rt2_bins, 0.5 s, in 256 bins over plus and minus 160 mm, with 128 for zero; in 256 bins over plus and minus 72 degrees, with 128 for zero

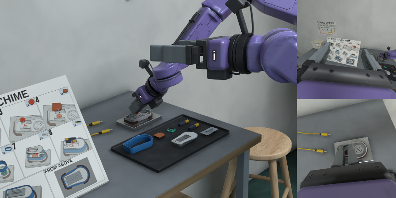R 660 -258 58, 56 -42 -71, -59 -80 1, 14. L 473 324 426, 92 -39 -8, -40 -90 -17, 94. Base. Camera 375 1195 684, 15 -91 -37, -99 -15 -4

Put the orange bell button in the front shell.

0 129 128 124 128 128 127 229 128 128 128 128 128 128 0 128 128 128
